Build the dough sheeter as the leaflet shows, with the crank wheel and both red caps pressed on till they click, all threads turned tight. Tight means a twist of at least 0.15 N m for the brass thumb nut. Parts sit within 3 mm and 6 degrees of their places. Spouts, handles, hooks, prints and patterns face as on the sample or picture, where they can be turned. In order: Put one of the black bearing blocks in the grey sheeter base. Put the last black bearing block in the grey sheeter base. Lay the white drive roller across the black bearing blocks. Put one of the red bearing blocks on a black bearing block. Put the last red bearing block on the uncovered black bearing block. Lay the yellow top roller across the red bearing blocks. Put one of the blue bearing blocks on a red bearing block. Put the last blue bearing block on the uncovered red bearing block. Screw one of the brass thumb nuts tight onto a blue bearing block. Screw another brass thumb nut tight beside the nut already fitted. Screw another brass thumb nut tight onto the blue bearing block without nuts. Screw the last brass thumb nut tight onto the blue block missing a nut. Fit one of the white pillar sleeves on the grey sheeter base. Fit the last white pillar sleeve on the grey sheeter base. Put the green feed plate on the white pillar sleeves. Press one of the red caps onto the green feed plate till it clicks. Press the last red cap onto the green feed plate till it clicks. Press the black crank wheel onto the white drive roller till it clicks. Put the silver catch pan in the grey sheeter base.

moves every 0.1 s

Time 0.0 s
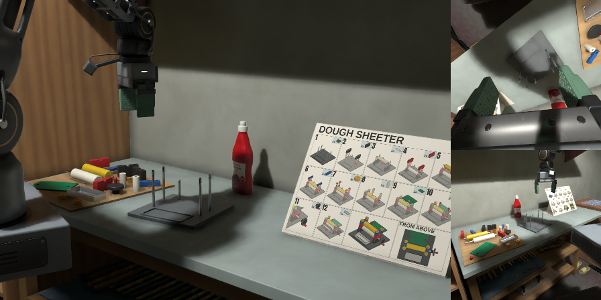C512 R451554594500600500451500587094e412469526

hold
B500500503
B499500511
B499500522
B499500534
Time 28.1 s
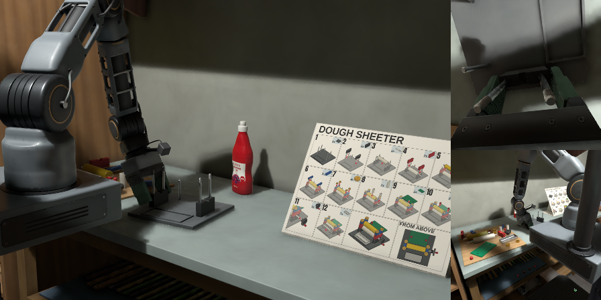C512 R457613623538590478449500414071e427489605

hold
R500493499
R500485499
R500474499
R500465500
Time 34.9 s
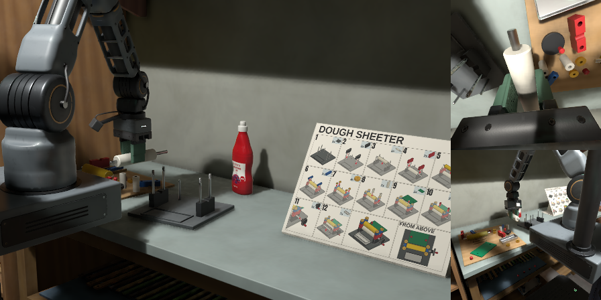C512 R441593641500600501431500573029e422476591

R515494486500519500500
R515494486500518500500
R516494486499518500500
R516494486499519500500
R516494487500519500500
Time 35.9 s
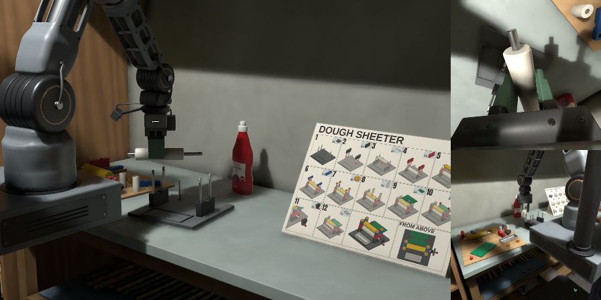C512 R459586626500600500495500600029e427471580

R516494486500519500500
R515494486500519500500
R515496486500519500500
R516497487500519500500
R516500487500518500500
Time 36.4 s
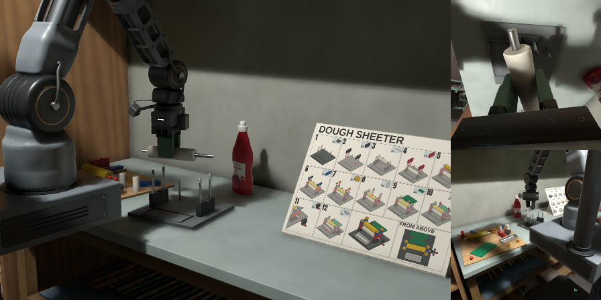C512 R467584618500600501531499595029e429470576

R515504487499517500500
R511515490499514500500
R508526493500509500500
R504533497500504499500
R501535499
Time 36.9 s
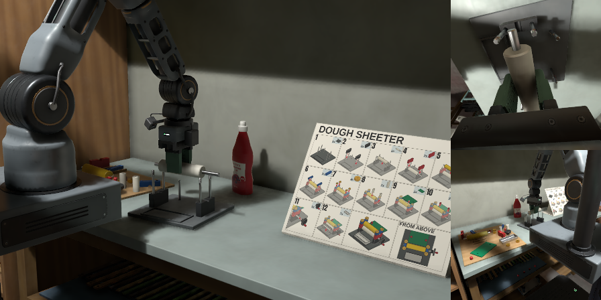C512 R473594613500600500551500586029e437475579

R499527500500500500500
R500516500
R500507500
R500502500
R500500500
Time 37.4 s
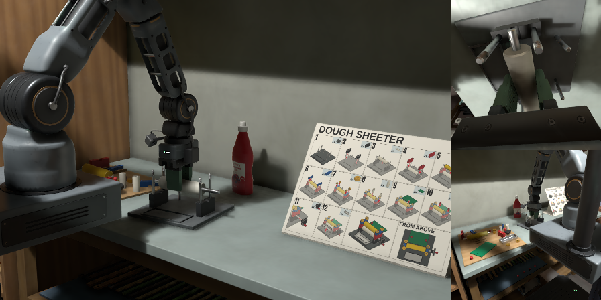C512 R473603614500600500551500586029e442479584

hold
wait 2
R500503500
R500507500
R500509500
R500509500
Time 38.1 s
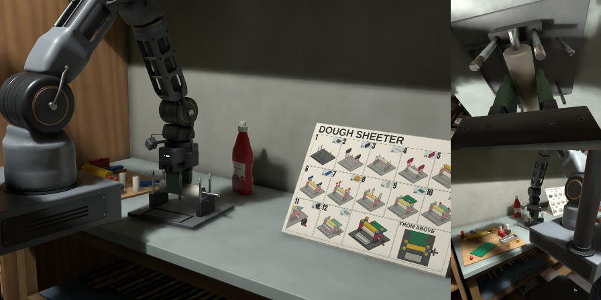C512 R473606614500600500551500586029e443481585

R500509500
R500509500
R500505500
hold
hold
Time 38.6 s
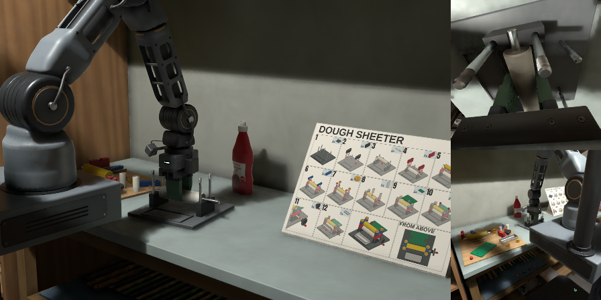C512 R473609614500600500551500586029e445483587

hold
R500500500500500500511
hold
hold
hold
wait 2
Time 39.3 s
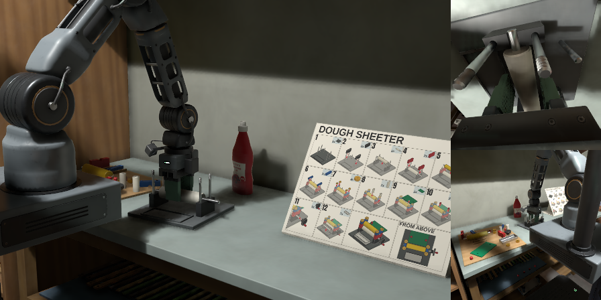C512 R473609614500600500551500586040e445483587

R500496500
R500490500
R499479500
R499465500
R495456503
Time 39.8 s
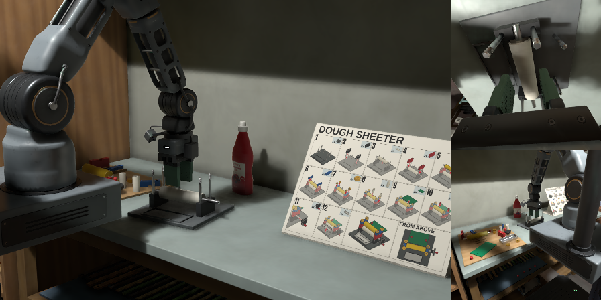C512 R472598614500600500551500586040e440478582

R487455509
R477466517500500500537
R467482525
R461497530
R459507531
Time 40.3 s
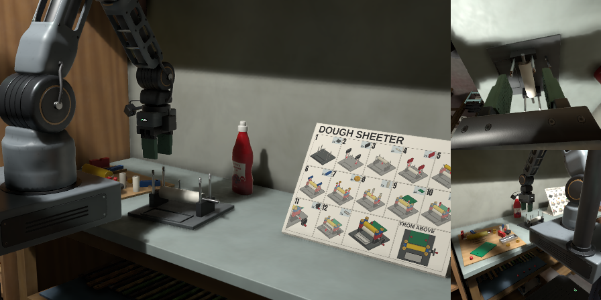C512 R456586626501600500551499586053e427471579

R459513531
R459515531
R458516532
R459516532
R459516531
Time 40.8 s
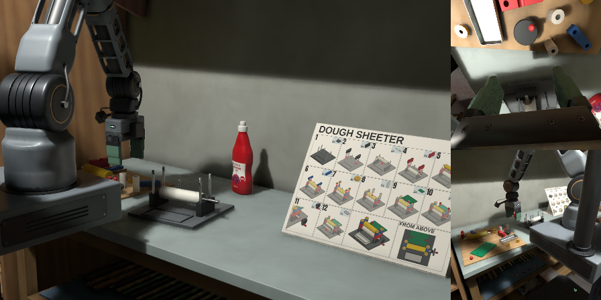C512 R434594643501600500551500586077e420476591

R459516531
R462516529
R467516525
R475514518
R486512511
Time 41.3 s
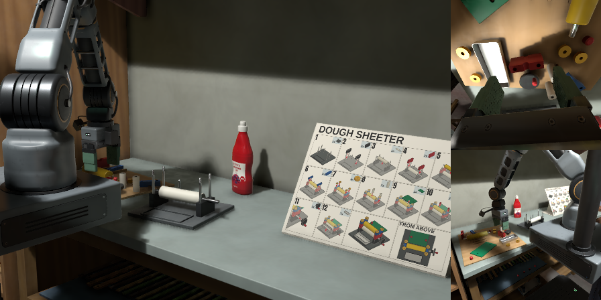C512 R417602655501600500551500586077e412483603

R494509505
hold
R500502500
R500501500
R500500500500501500500
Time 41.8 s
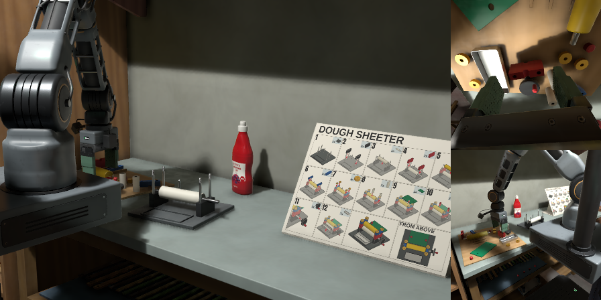C512 R416604656500600500551499586077e412485605

hold
hold
R500505500
R499510500
R499514500
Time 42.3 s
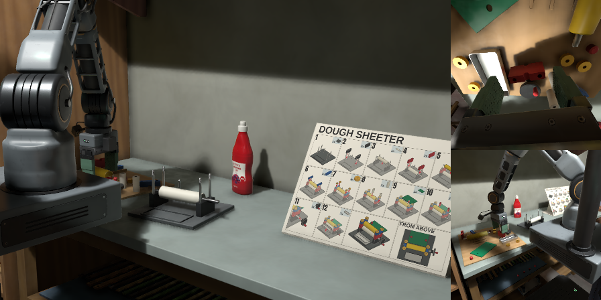C512 R416606656500600500552500586077e412486606

R500515501
R500513501
R500508500500500500472
R500504500
R500502500
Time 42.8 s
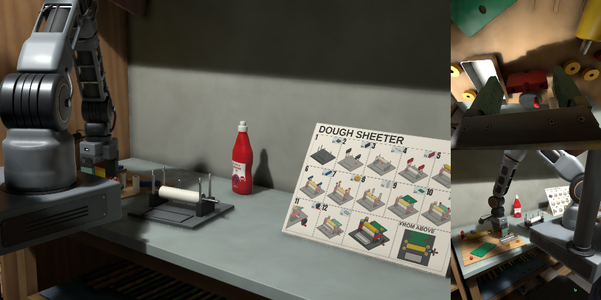C512 R416611656500600500552500586077e412490609

R500501500
hold
hold
hold
hold
hold
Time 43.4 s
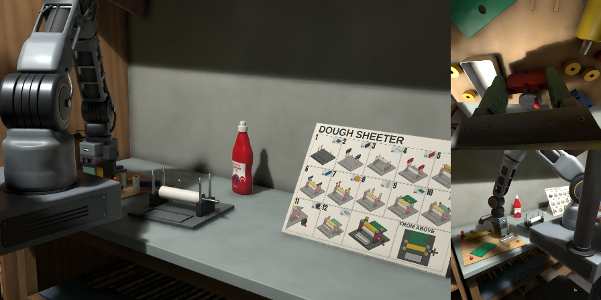C512 R416611656500600500552500586060e412490610

R500493500
R501485499
R502471498
R506461496
R515459489
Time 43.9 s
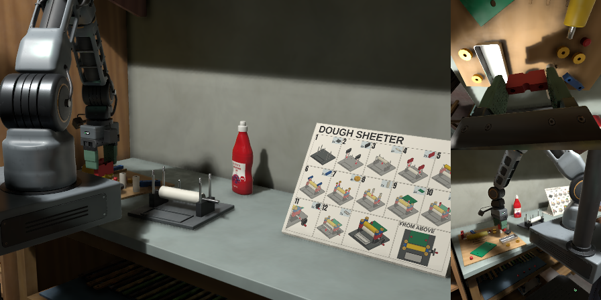C512 R418598655501600501551499586060e412483603

R525463482
R534474476
R540485472
R542491470
R543493469
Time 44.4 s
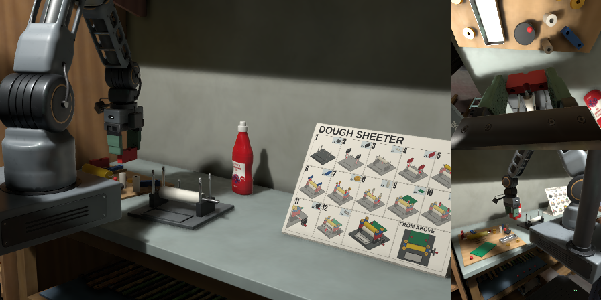C512 R438587641500600501552499586060e419473588

R543493469
R543493469
R543493469
R543494469
R543493470
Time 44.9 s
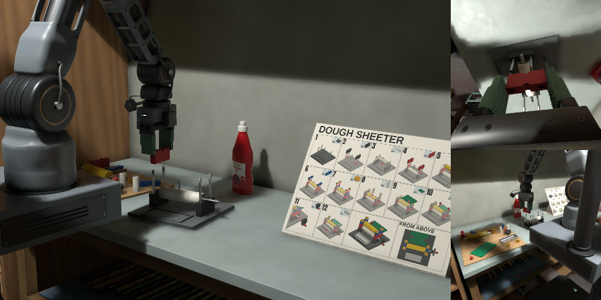C512 R461583624500600500552500586060e426470578

R543493469
R544493469
R543494470
R538496473
R533499478
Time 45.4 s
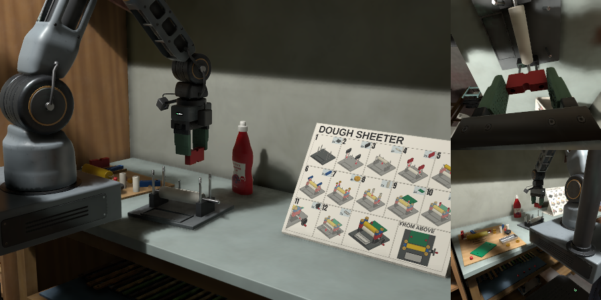C512 R482579608500600500552500586060e433470571

R522503485
R512505493
R504504497
R502502499
hold
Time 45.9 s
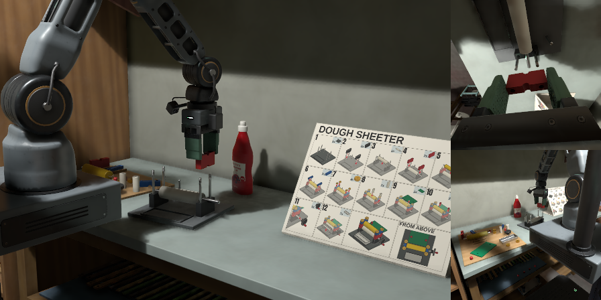C512 R487581605501600500552500586060e436471570

hold
hold
R499505500
R499510500
R500512501
R500511501
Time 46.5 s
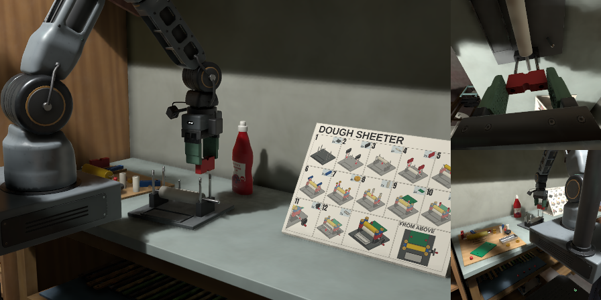C512 R487585605500600500552500586060e438473572

R500511500
R500511499
R500511500
R500510500
R500506500
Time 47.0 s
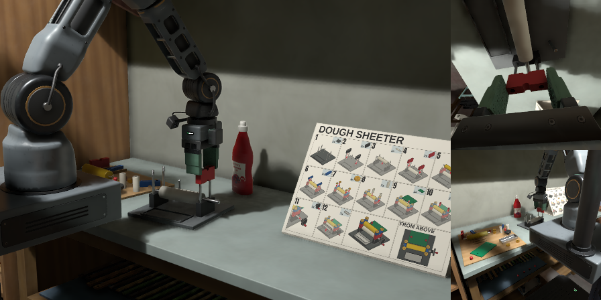C512 R487591605501600500552500586060e442475574

hold
hold
R500506500
R501514500500500499500
R501520500
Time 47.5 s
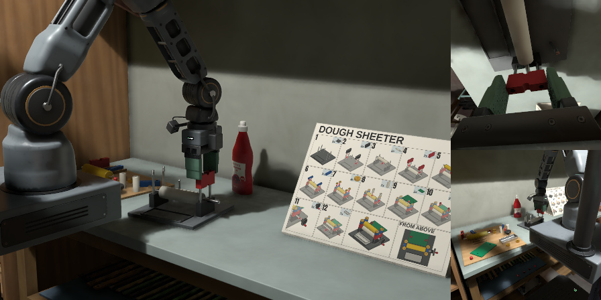C512 R487594605501600500552500586060e444476575

R500521500
R500517500
R500510500500500500511
R500505500
hold
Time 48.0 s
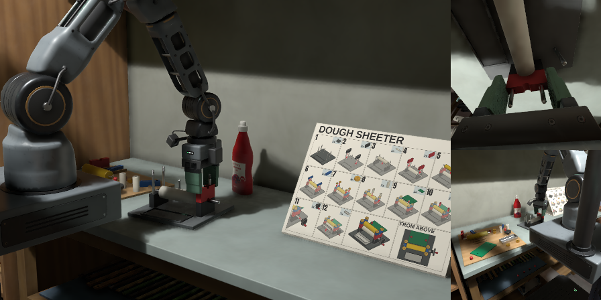C512 R487602605501600500552499586060e448480578

hold
hold
hold
hold
hold
hold
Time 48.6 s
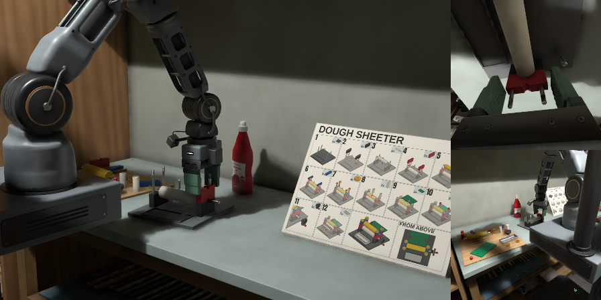C512 R487602605501600500552499586071e448480578

R500493500
R500484500
R499470501
R496460505501501501500
R488462515502502503500
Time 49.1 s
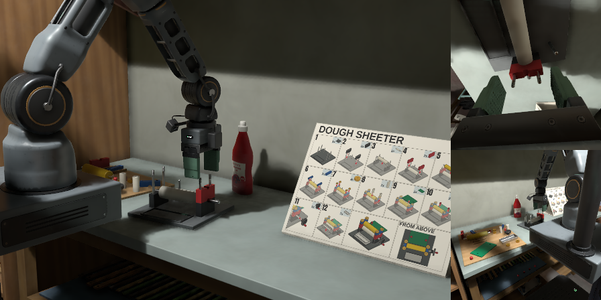C512 R487590606501600501552499585071e441474574

R480473526502503504506
R473488536502503505500
R468500541503504506500
R467506543504504506500
R467508544504504505500
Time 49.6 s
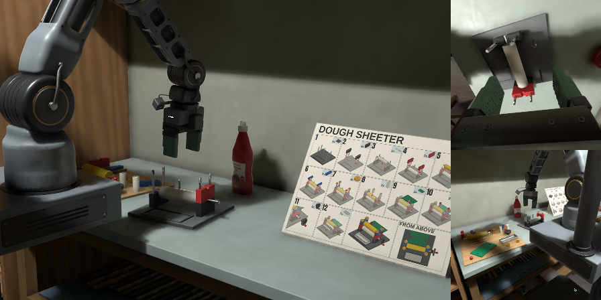C512 R472584624492600506558500582077e434473578

R466509544504504505500
R466509544504504505500
R467509544504504505500
R467508544504504505500
R467508544504504505500
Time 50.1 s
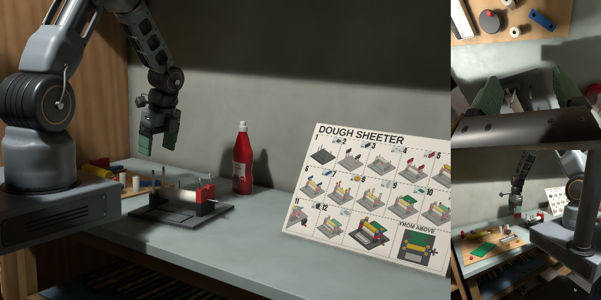C512 R454588648484598513563500577077e431478590

R467508544505504505500
R467509544505504504500
R467509544504504504500
R467508544505504505500
R467508544505504505500
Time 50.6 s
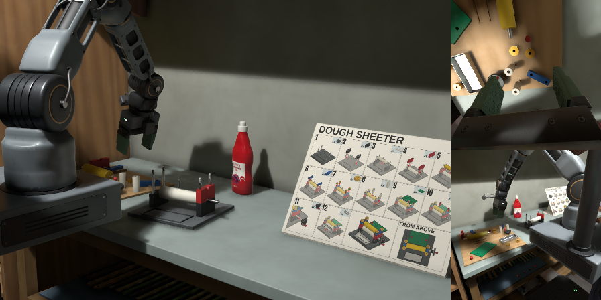C512 R436592672478595521569500573077e426486603

R467508544505504504500
R467509544505504504500
R467509544505504504500
R467509545505504504500
R467508545505504504500
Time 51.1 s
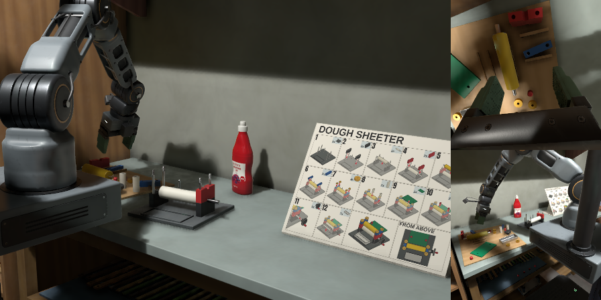C512 R417596696472591531574499568077e419498615

R468508543505504504500
R472510539505504504500
R476511533504503503500
R485511522503502502500
R493509511
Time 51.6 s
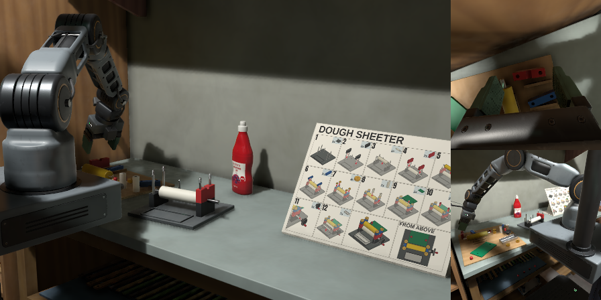C512 R403601714469587538577500564077e413512623

R499506504501501501500
R500503502
hold
hold
hold
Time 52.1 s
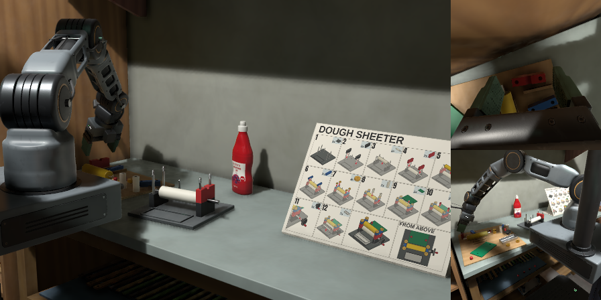C512 R403603715469587539578500563077e413514624

R500505500
R501510500500499500500
R501515500
R501516500
R500512500
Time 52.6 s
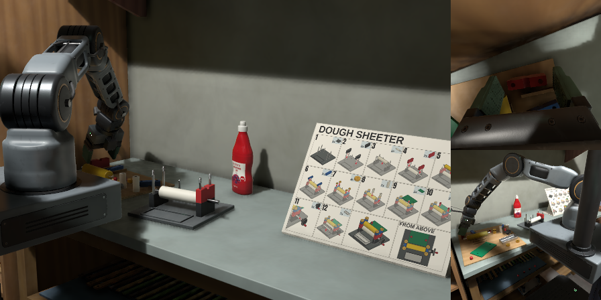C512 R403609715468587539577500564077e413518625

R500508500500500500472
R500504500
R500502500
R500501500
hold
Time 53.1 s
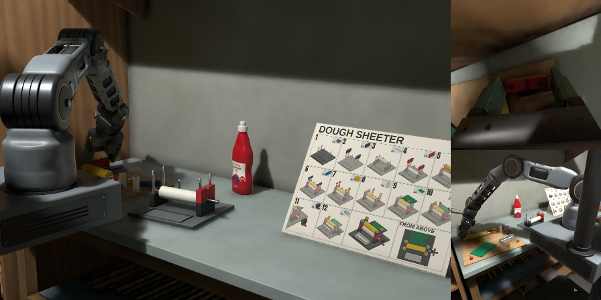C512 R403611715468587539577500564066e413520626

hold
hold
hold
hold
R500493499
R501485497
